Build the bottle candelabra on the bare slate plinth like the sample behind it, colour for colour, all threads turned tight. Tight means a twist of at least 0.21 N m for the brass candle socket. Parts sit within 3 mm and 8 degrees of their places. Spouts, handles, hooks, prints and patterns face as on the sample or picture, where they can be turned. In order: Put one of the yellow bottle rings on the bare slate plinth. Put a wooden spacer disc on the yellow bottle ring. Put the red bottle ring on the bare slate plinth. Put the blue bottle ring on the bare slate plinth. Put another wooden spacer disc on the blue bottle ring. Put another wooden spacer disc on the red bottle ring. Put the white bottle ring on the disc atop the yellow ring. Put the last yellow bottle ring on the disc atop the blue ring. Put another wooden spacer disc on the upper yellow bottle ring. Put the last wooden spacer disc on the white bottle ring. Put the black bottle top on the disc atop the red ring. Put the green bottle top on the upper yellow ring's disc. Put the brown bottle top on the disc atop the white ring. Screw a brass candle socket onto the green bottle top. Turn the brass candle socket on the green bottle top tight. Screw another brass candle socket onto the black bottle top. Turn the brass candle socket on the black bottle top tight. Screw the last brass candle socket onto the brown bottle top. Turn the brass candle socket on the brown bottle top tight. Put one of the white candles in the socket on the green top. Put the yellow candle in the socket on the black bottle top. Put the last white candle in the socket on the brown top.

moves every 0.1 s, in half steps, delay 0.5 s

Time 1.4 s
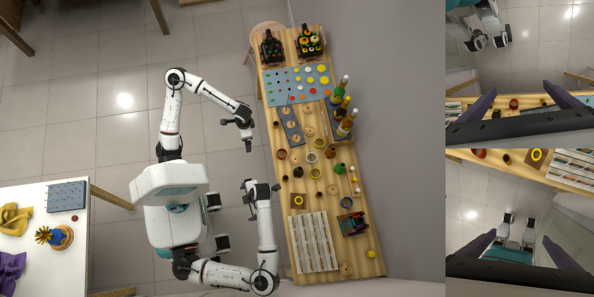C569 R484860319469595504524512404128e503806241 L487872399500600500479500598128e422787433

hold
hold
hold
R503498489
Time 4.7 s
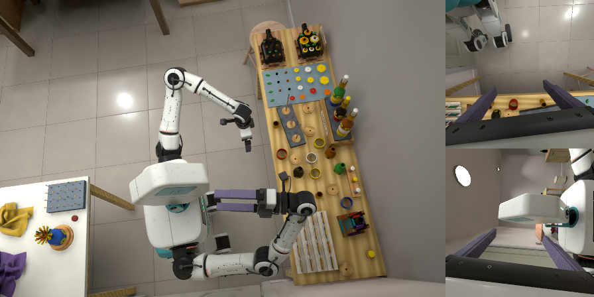C569 R468749299400491499491599495128e506812261 L487872399500600500479500598128e422787433

L503500501
L506502504501500497500
L511506509504500492500
L519508513506502487500
L529510518509504482500
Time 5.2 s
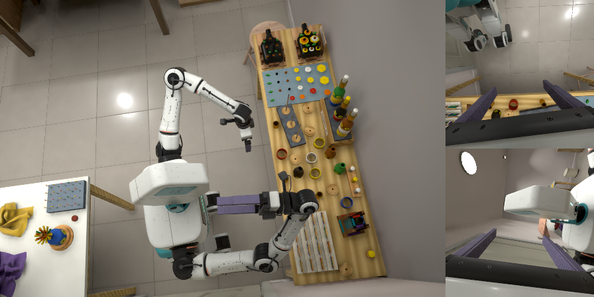C569 R469748297401489494489599497128e506812262 L487872399500600500479500598128e422787433

L536510522512504477500
L543510522512506473500e489496499
L550508519513510468500e489494497
L554502512512516465500e487496500
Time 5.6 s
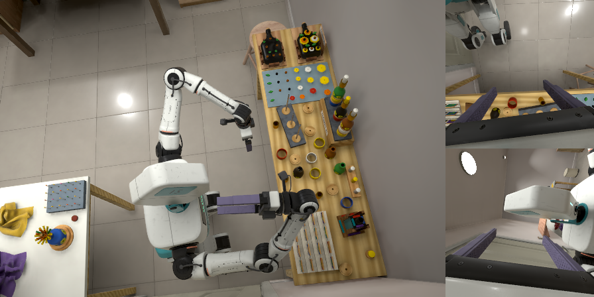C569 R469748297401489494489599497128e506812262 L489873401505600503479499598128e421787433

L555498501509520463500e484498503
L553494487509524461500e482500504
R502500499 L548488472506530460500e482500504
L540480454502536461500e478498503
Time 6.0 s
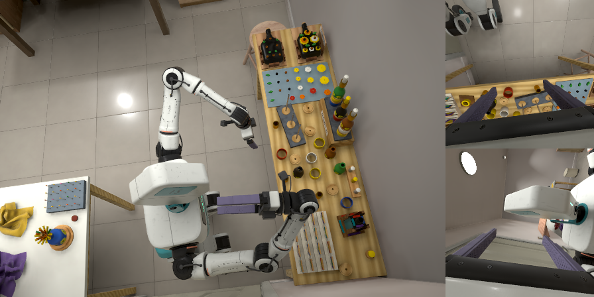C569 R469748297401489494489599497128e506812262 L499875406525596510483494598128e420787433

L530472442500542462500e473498502
L523458440504546461500e466496500
L520434451510546459500e457492497
L519412473518544458500e445488493
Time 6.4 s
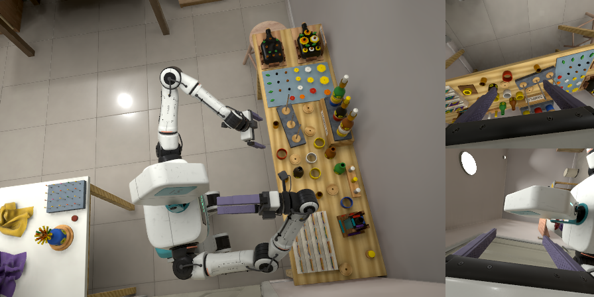C569 R469748297401489494489599497128e506812262 L510874403553584509500490600128e416786434

L515400493526540458500e436488489
L506400500529536459500e431492489
L494410500530534463500e431498489
L481424500532532469500
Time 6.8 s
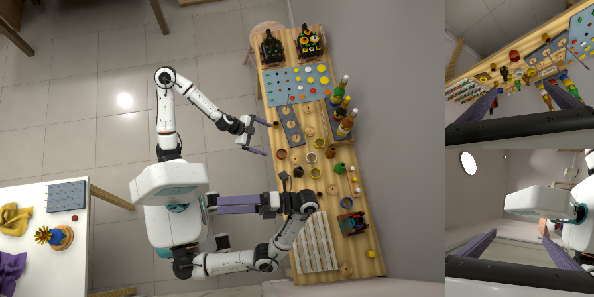C569 R469748297401489494489599497128e506812262 L515867392573568492525485596128e412785434

L472440498534530474500
L468454500533528479500
L466468500531526484500
L465478503529522486500e452516494
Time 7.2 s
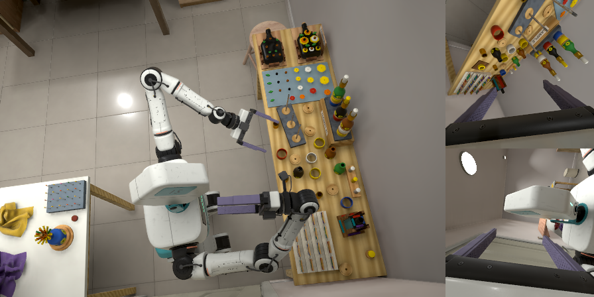C569 R469748297401489494489599497128e506812262 L517844390587544477544453577128e395783431

L466486507528518489500e457520497
L468494506525516492500e463518495
L473500507522514495500e470514493
L477502507518510496500e475512493
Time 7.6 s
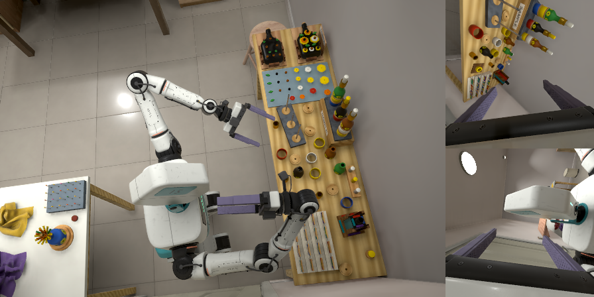C569 R469748297401489494489599497128e506812262 L510833390587537468549430552128e381784428

L483502507514506498500e482510495
L489502504508504499500
L494502502504502501500
hold
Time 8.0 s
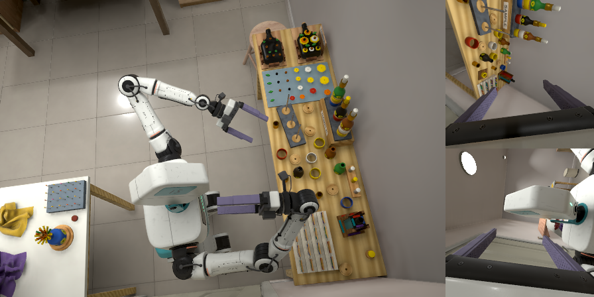C569 R469748297401489494489599497128e506812262 L503831391586537464549419533128e374788428

hold
hold
L498500501500502500500
L497498499499504498500
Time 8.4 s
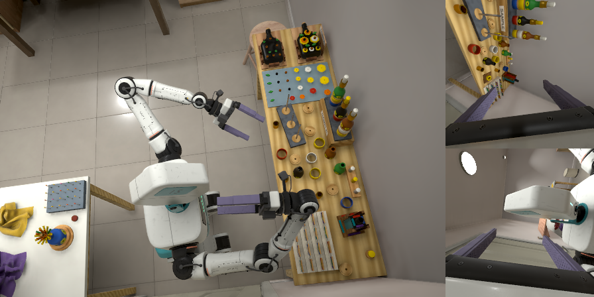C569 R469748297401489494489599497128e506812262 L500832392585539464549416523128e370790427

L495496497501506496500
L492496494501508496500e492528515
L489496493501512496500e492540521
L489498491502516493500e496548527
L487500487504518492500e501558529
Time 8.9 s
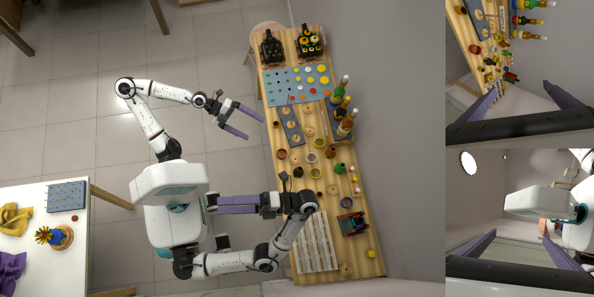C569 R469748297401489494489599497128e506812262 L500832393584539463549416522128e370790427

L488504481506522494500e504562532
L486510477508526493500e513566534
L487516473510528493500e522570535
L490522470515530493500e535572537
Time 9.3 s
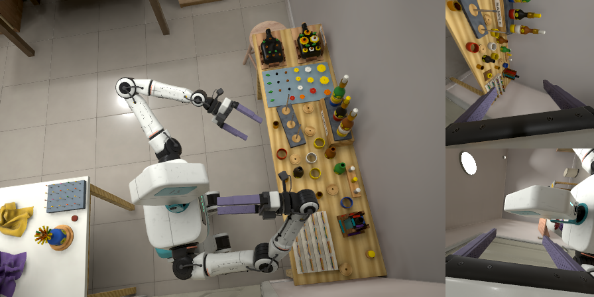C569 R469748297401489494489599497128e506812262 L497831391582536455547413517128e368799432

L493528465521532493500e547566535
L496534461526534496500e560560535
R500500500 L498540463528534497500e569552532
L502542466534534495500e578540527
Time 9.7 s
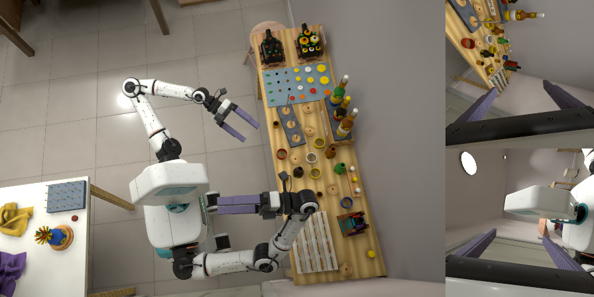C569 R469748297401489494489599497128e506812262 L494833386575534443544410503128e370814439

L507544468541532495500
Re498500501 L514546477545530496500e589514515
L518542486547528497500e591498508
L522538497555526495500e593482502
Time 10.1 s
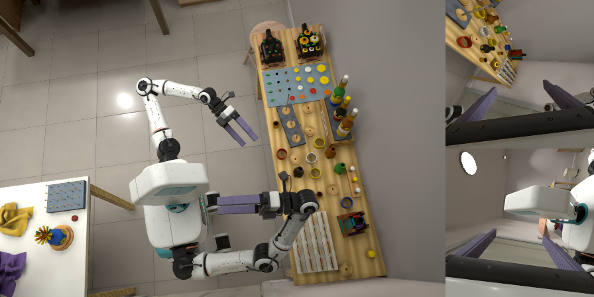C569 R469748297401489494489599497128e506812262 L493840378560543433538410476128e383827446

L527532506557520494500e585474498
L531522517554514493500e577464490
L533510525553510494500e569456486
L533500531552508492500e560454483
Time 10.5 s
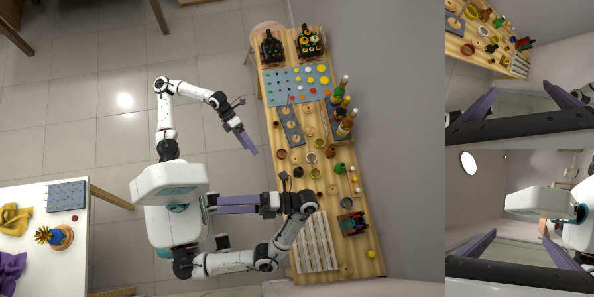C569 R469748297401489494489599497128e506812262 L496850373546563437525423441128e402830450

L533492536550504492500e551452482
L531484536546500492500e540452481
L526478534539498492500e531454479
L522478531533498491500e524464482
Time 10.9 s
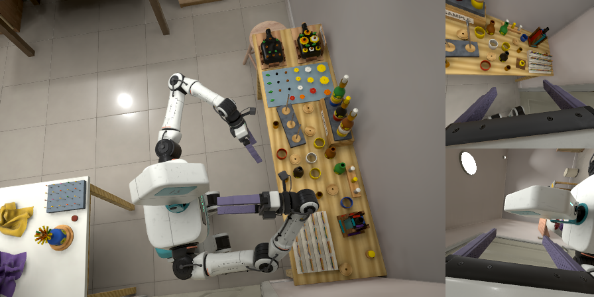C569 R469748297401489494489599497128e506812262 L502855376543582463513453413128e419823448

L518480524525498494500e517472486
L512484517518498496500e510478491
L506488511511500496500
hold
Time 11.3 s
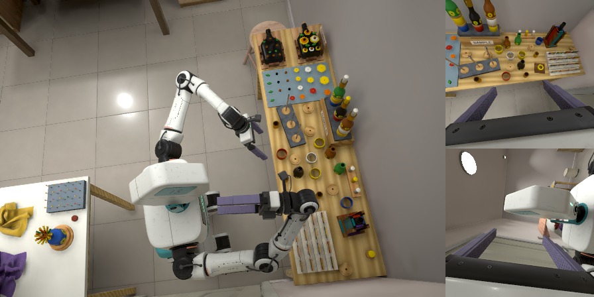C569 R469748297401489494489599497128e506812262 L509852383547587489510482402128e427815445

L501500502
hold
hold
hold
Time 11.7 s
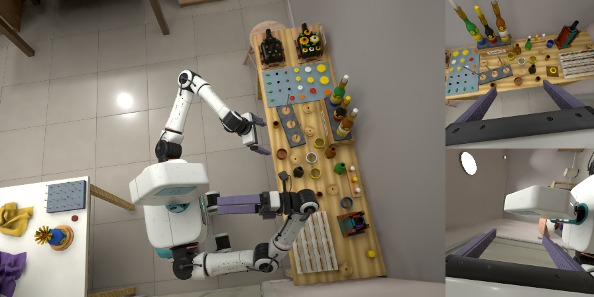C569 R469748297401489494489599497128e506812262 L512848388551586505511500401128e431808441

R498494501
R491480499504502501500
R478458497506504500500
R465434495509506501500
R449412493513506502500
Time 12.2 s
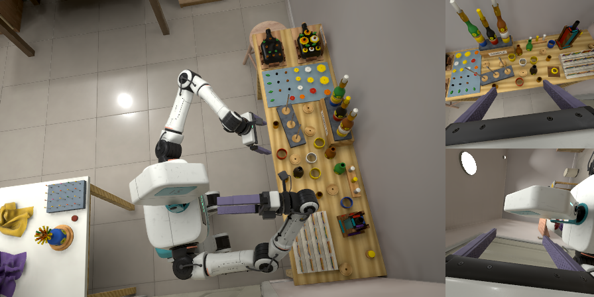C569 R469748297401489494489599497128e506812262 L512848388552586505510500401128e431808441

R435394487515506501500
R418380480516506503500
R402372471518506505500
R391368462519502507500
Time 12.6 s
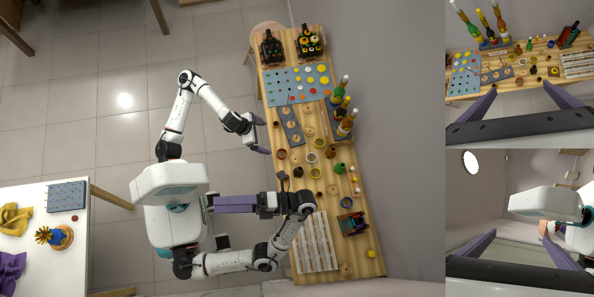C569 R465740296401489497489599502128e504807263 L512848388552586505510500401128e431808441

R378370455518500509500
R371378451516498512500
R368388448514496510500
R370402448512494511500
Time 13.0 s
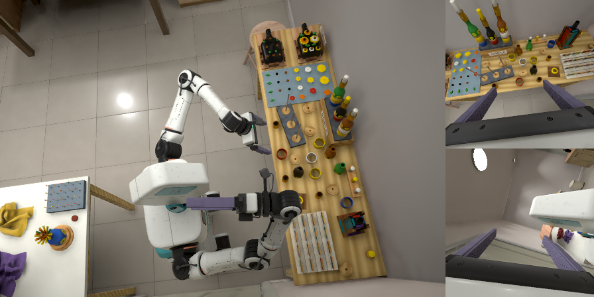C569 R447714292401488500488598515128e495789264 L512848388551586505510500401128e431808441

R373418451509492510500e427450507
R387432455507492510500e429460508
R402446462505494509500e438470503
R421460469502494508500
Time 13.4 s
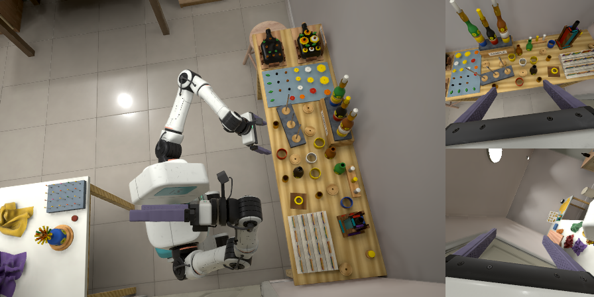C569 R420688282401483496483595527128e479772265 L512848388551586505510500401128e431808441

R440472477502494506500
R464482486
R484492495
hold
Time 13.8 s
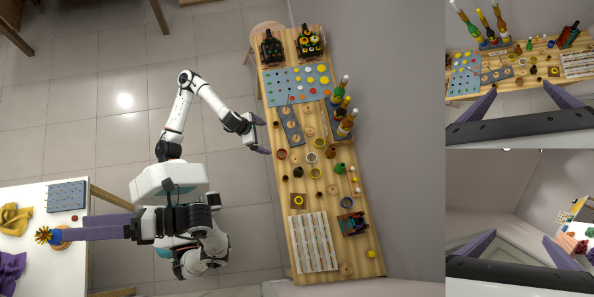C569 R394673272403478490476592531128e462762266 L512848388551586505510500401128e431808441

hold
hold
R500500500
B501500496
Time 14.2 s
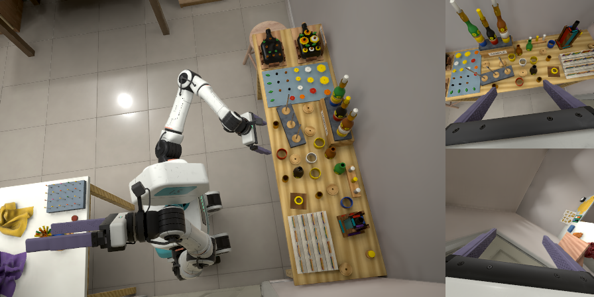C569 R385669269404476488473591531128e456760266 L512848388552586505510500401128e431808441

B505500486
B510500472
L503500497 B515499458
B519499447
L503500497 B523499438
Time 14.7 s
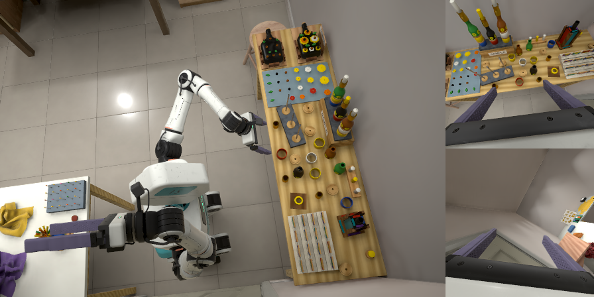C569 R385669269404476488473591531128e456760266 L512848388552586505510500401128e432808441

R500500500 B525498431
B526498427
B526498426
B526498428
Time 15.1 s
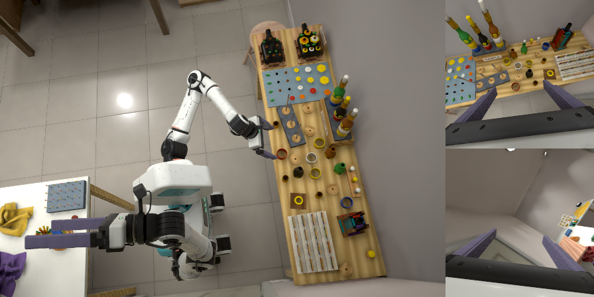C569 R386669272403476497476591534128e456760261 L524848378552586500500500400128e453808438

B524499433
B521499441
L498500501500500500500 B518499450
B514499461
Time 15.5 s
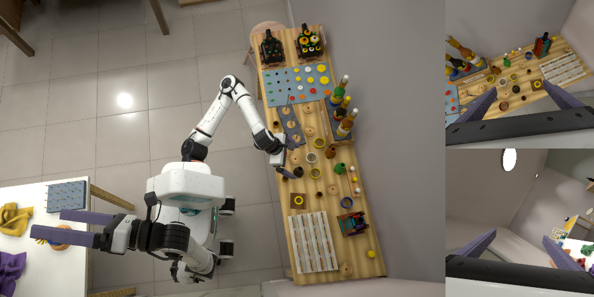C569 R389669277404476515483591537128e456760255 L544848356551586491482500402128e481808430

B509500474
L499498503 B504500488
L499498504
hold
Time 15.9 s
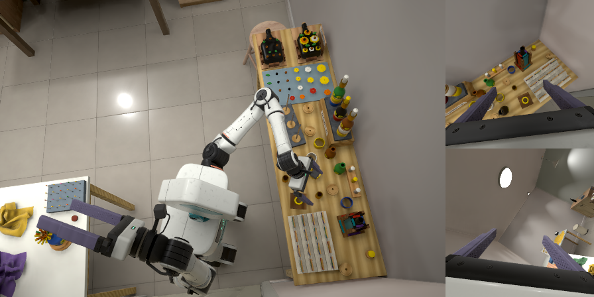C569 R394669283410476536492591540128e454760245 L562848326547586480461500408128e520808409

hold
hold
hold
hold
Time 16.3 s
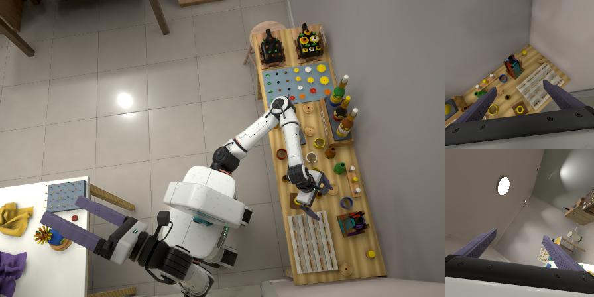C569 R395669284412476542494591541128e453760244 L566848316546586477455500411128e527808404

L501514510500498500500
L504530524500494500500
L507550540501486502500
L510566551501482502500
L511576560501478502500
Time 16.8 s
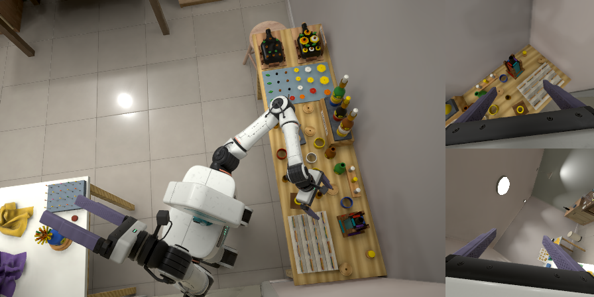C569 R395669285412476542494591541128e453760244 L566848316546586477455500411128e527808404

L510578564501474502460
L510578564501472504460
L510578562501472504460
L510580562501470504500
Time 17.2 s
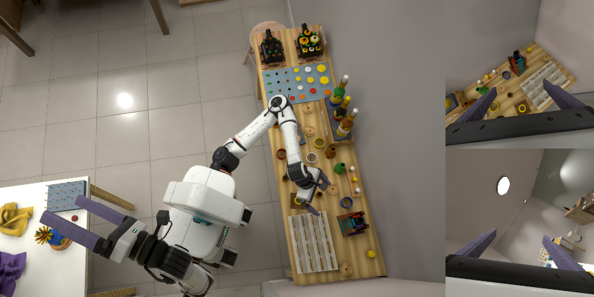C569 R395669285412476542494591541128e453760244 L568858324547586481463500407128e525814410

L510578564501470502460e480524521
L510578564501470502461e481520519
L510578562501472502500
L508578563501472504500
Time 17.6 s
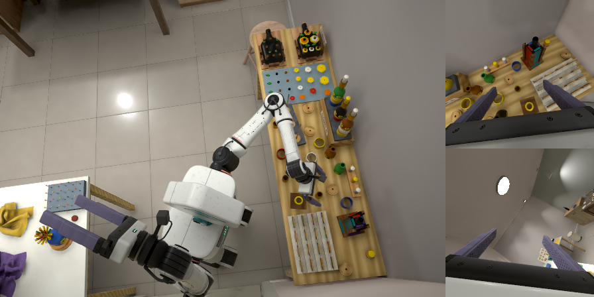C569 R395669285412476542494591541128e453760244 L570875338548587491483499402125e520822417

L508576563501474502500
L508572558501478502500
L508566550501484502500
L505552534500490500500
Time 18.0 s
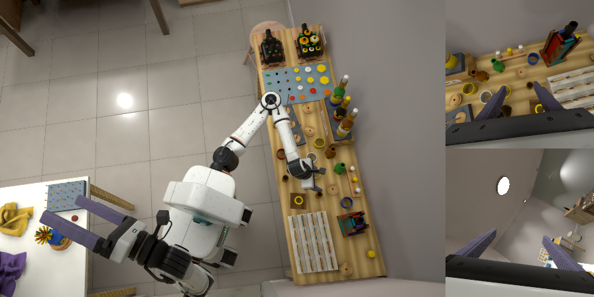C569 R395669285412476542494591541128e453760243 L572893352547588502505500400064e516827421

L502534518500494500500
L500518506
hold
hold
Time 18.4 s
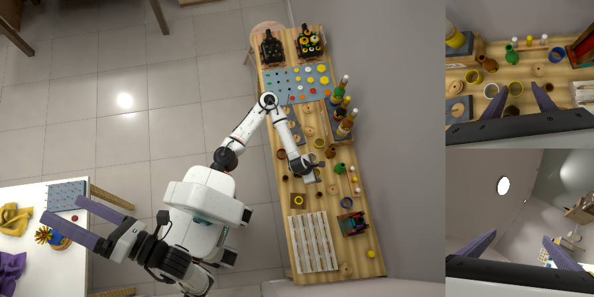C569 R395669285412476542494591541128e453760243 L574909364544589510522500402064e513832424

hold
L502516499
L504534499
L502536499
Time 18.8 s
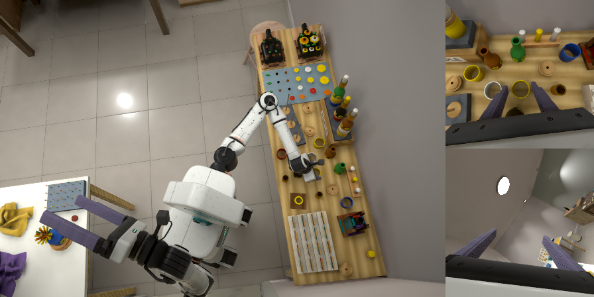C569 R395669284412476542494591541128e453760243 L574914367544589511524500403064e513833424

L500528500
L500516500
hold
hold
L500498500500500500460
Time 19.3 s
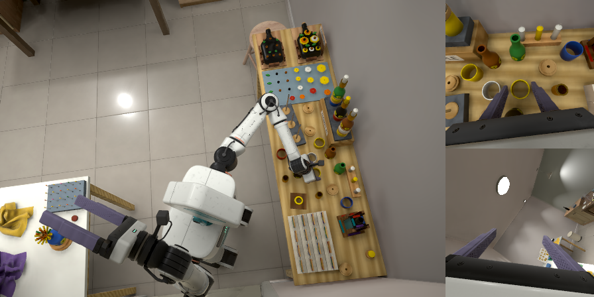C569 R395669285412476542494591541128e453760243 L575918366544589511524500403064e514834423

L500498500500500500460
L500500500500500500460
hold
L500500500498500501490
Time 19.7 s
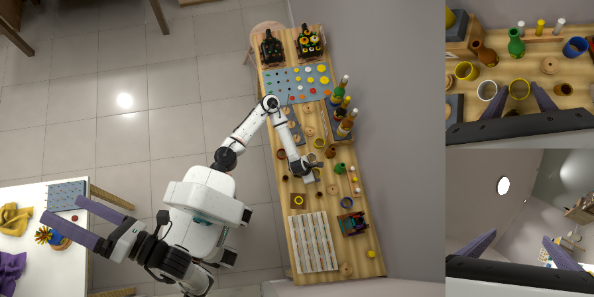C569 R395669285412476542494591541128e453760243 L575921366544589511524500403064e515834422

L500500500498500501490
L500496500500500500490
L501480502
L499456504500498500500
L493432517500494500500
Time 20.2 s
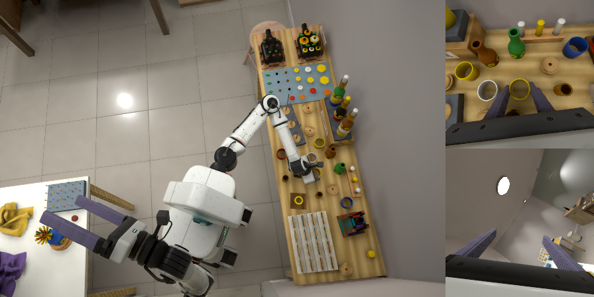C569 R395669285412476542494591541128e453760243 L575921366544589511524500403054e515834422

L487414532500490500500
L482408542500488500500
L480408549500486500500
L479408551500484500500
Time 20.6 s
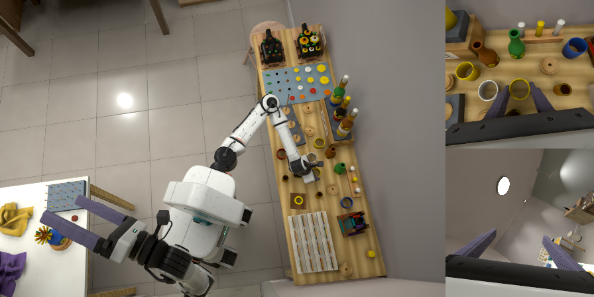C569 R395669285412476542494591541128e453760243 L575919367544589511524500403054e514834423

L479408551502482499500
L479410551503482501500
L479410553501482502500
L475418560500482500500e474508511
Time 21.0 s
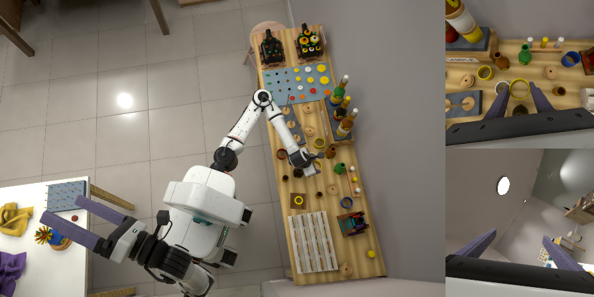C569 R395669285412476542494591541128e453760243 L572902373543589513530499405054e506832428

L472428570502482499500e470516510
Re502500499 L468444582502482499500e462526512
L464460589501484502500
L464480585501488502500
